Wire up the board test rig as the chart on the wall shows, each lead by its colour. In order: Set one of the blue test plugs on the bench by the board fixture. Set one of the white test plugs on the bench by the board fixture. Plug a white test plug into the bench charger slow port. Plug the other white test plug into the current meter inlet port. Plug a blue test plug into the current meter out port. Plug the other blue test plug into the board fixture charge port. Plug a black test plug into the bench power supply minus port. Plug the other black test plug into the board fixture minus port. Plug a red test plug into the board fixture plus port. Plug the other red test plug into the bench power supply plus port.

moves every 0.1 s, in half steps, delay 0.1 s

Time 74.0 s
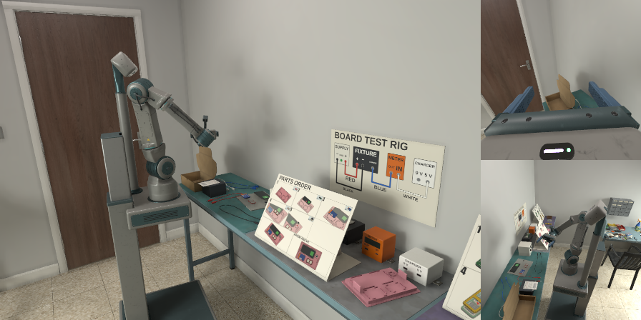C515 R445572666486507599599501514110e386511608

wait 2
R500506500497498495500
R498514501493494488500
R497522503487488480500
R495532503481482472500e513496520
R496542499477476462500e517494528
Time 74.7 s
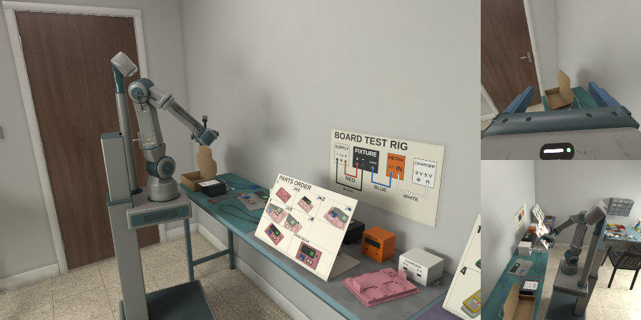C515 R445575666481515597598492520110e387511609

R497550495475470456500e520494531
R497556489472462451500e524494532
R501562482472452444500e528494535
R506566473473442442500e533496538
R515566463473434440500e534498541
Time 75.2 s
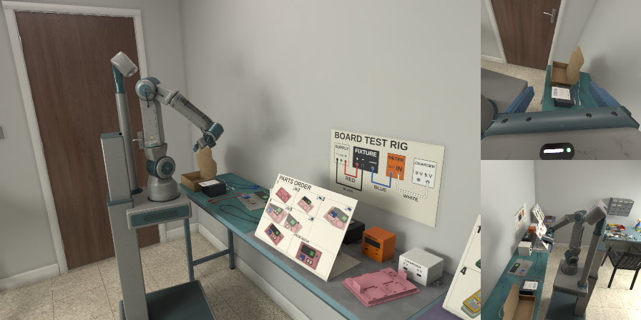C515 R444587664467544583579465550110e393509617

R522564452473424442500e536498543
R532560445475414443500
R544554440475404447500
R556546435478396454500
R568538434479390463500
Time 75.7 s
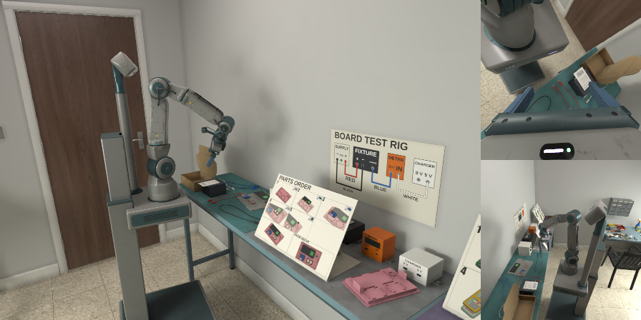C515 R452604649454583533493460591110e403509628

R580530437481386472500e551510541
R593520443481384480500e550512535
R601510450481382486500e549514533
R606504461481384495500e548516536
R610500473479388502500e547518532
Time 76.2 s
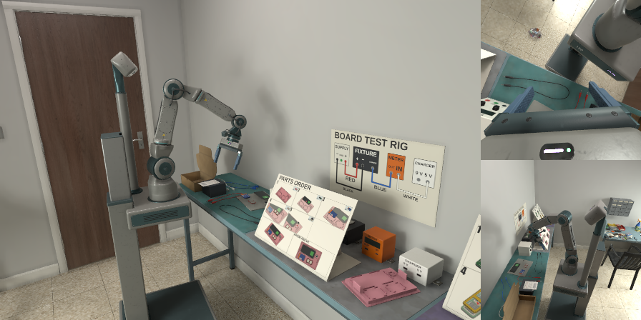C515 R475610634468592475411480541110e417512638

R613496484477394506500e546520530
R612492494478400511500e542520527
R605490505477408514500e539520524
R597490511477416514500e536518520
R589492517477426514500e531516517
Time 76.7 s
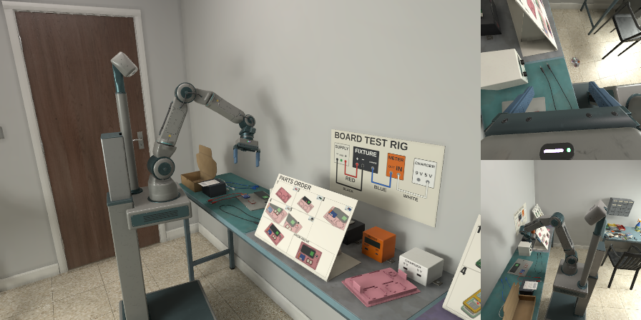C515 R500608631495583444410472467110e429517646

R578492520480436513500e527516514
R565494520482446512500e524514511
R551494519485458510500e519510507
R539494515488468507500
R526498511491478504500
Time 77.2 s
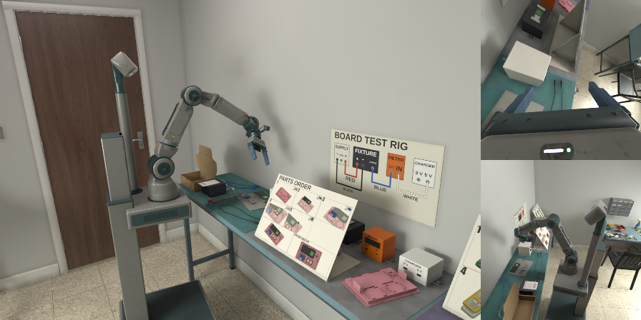C515 R520606636519572434445452432110e436521649

R513498506496488501500
R504498501
hold
hold
R500500500
R500498500
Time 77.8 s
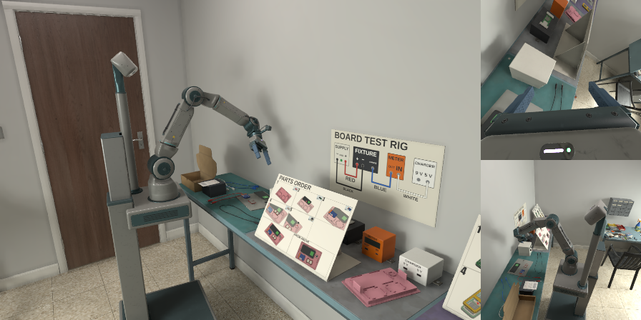C515 R523606637524571433451450429110e437522650

R500486500e502488499
R500468500e501470498
R500452500e498456499
R500446500e498454499
R500450500e498456499
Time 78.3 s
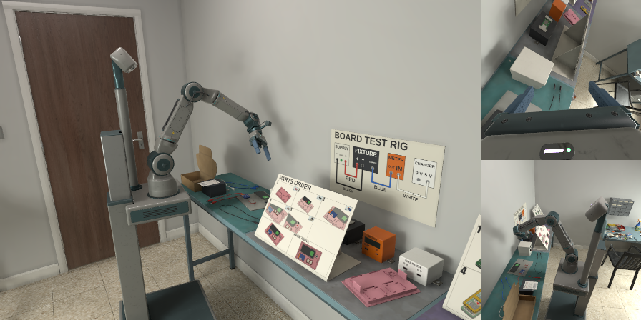C515 R523598637524571433451450429110e437517649

R500456500e500458500
R500466500e504460501
R500482500e505470504
hold
hold
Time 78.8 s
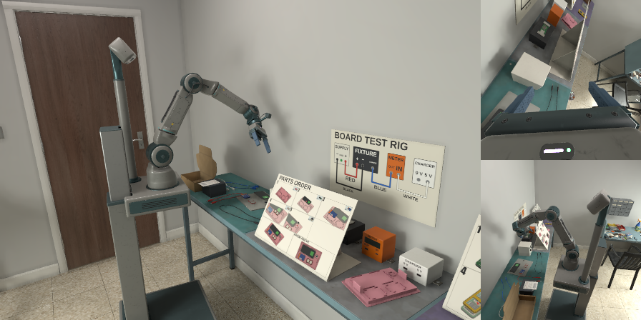C515 R523590637524571433451450429110e437506650

R500498500
hold
hold
B500500497
B500500491
B500500481
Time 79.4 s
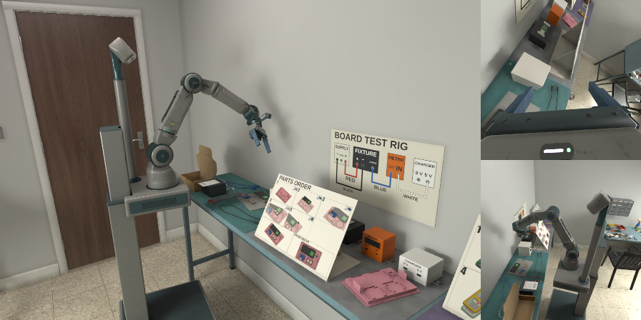C515 R523590637524571433451450429110e437506650

B500500471
R501500498 B500500463
B500500456
R499500498 B500500450
B500500443
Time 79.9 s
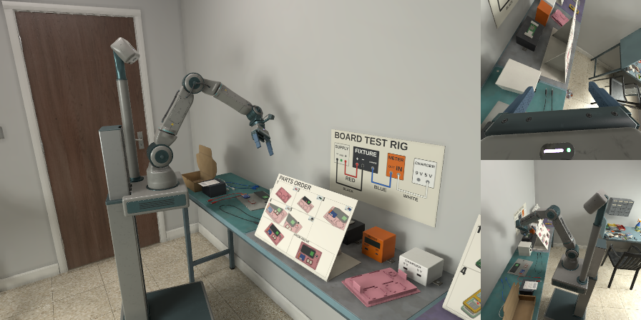C515 R524590622517571431444450435110e439506644

B500500436
R501500498 B500500430
B500500425
B500500421
R501498498500502500500 B500500418
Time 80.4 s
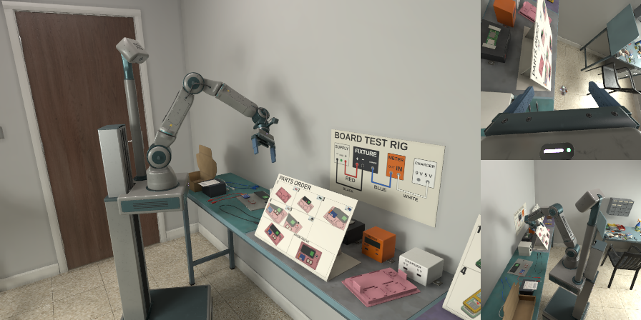C515 R521590593502571429431450447110e443506629

B500500415
B500500412
R498500499 B500500411
B500500411
B500500412
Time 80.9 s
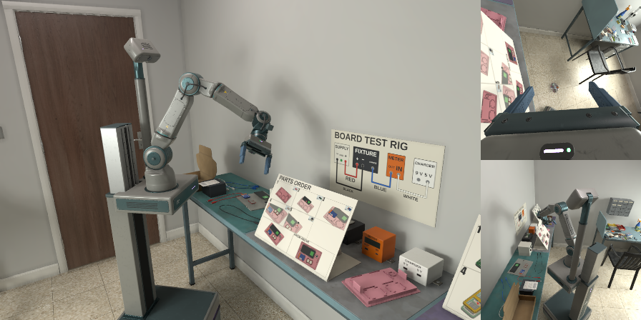C515 R506590552481571432419450471110e442506610

B500500413
B500500415
B500500418
B500500422
B500500428
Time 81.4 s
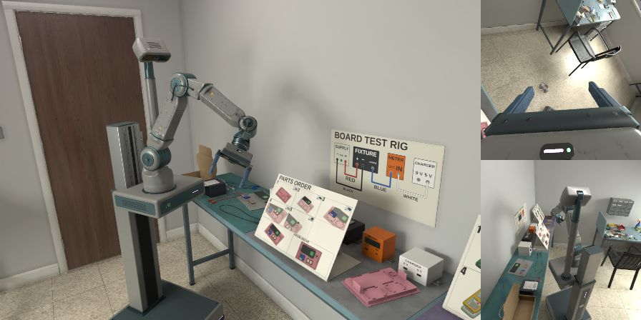C515 R476590514459571442414450499110e436506592

B500500433
B500500440
R501500502 B500500446
B500500454
B500500461
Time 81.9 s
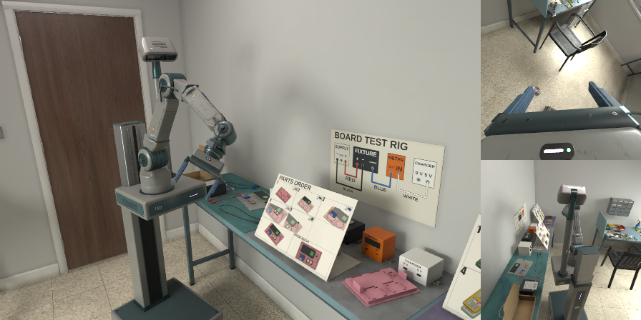C515 R448590495447571453416450519110e427506579

B500500469
R502500501500498500500 B500500477
B500500486
B501500494
B509500497
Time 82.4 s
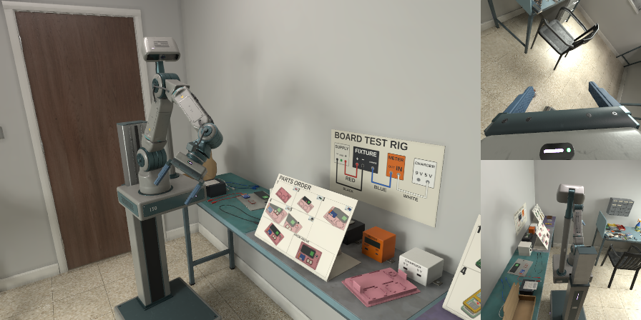C515 R435590489443571458418450527110e422506575

B523500494
R503502497 B539500490
B551499486
B557499485
B557499485
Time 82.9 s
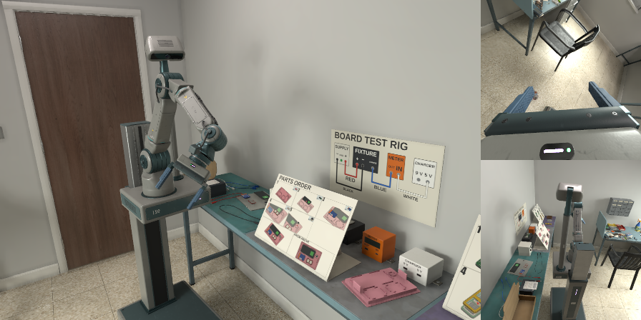C515 R440590477442571460419450529110e430506563

B551499488
B539500490
B523500495
B508500501
B501500508
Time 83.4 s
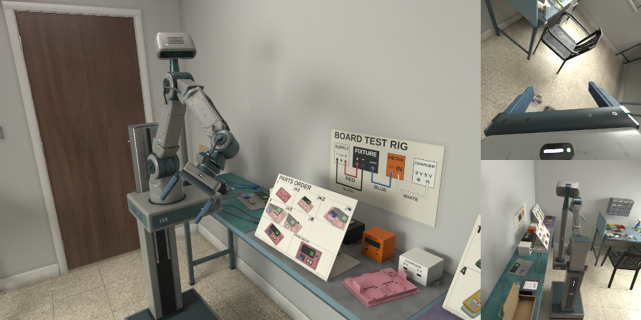C515 R448590455440571463420449532110e441506542

B500500518
B502500530
R504500499 B504500541
B506500550
B506500558
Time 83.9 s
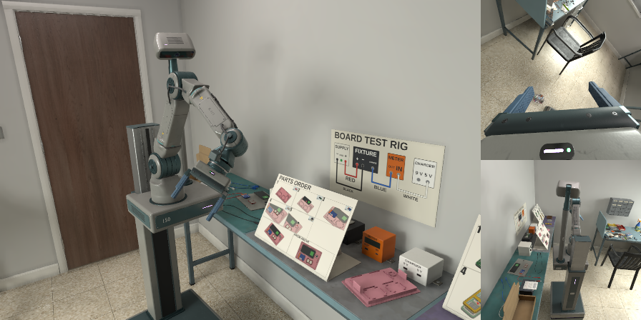C515 R458590459443571458418450527110e445506545

R502500501 B507500565
B508500572
R501500502 B508501578
B508501582
B509501585
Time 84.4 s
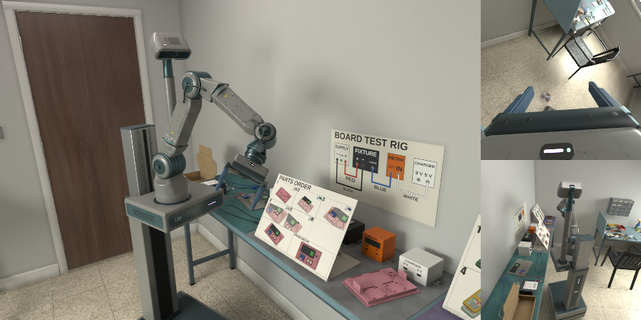C515 R491590473454571446414450507110e458506553

B509501585
B509501586
B509501584
B509501582
B508501578
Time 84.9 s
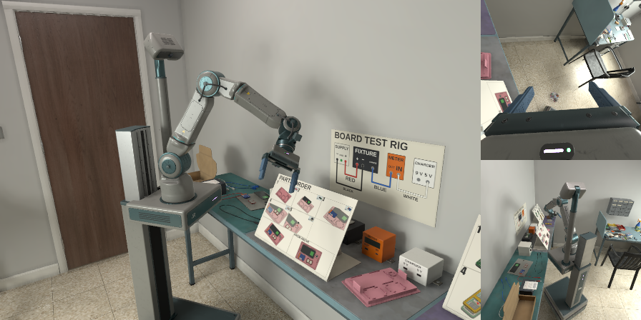C515 R525590502473571435416450481110e470506569

B508501573
B507500566
B506500557
B505500549
R499500498 B504500540
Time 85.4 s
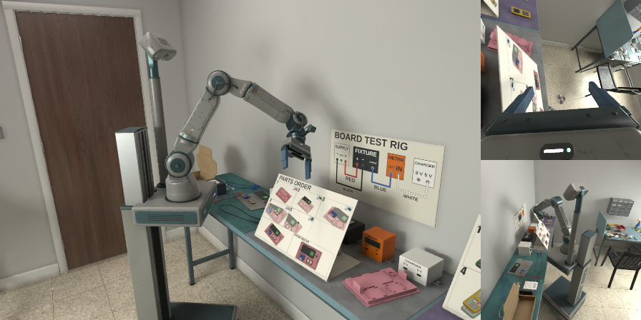C515 R546590533490571430423450460110e476506584

B503500531
R499500498 B502500520
B501500509
R499500496
hold
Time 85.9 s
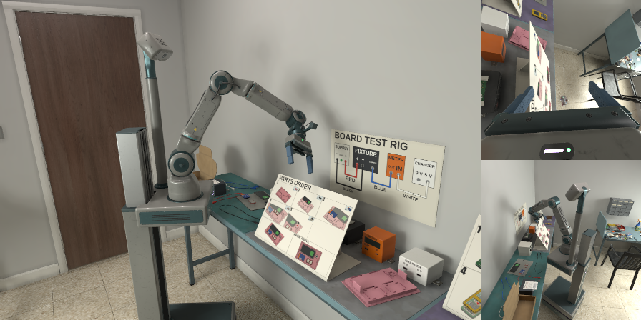C515 R552590546497571429428450453110e477506590

hold
hold
R514504502500500500460
R531510502500500500460
R551518504500500500460
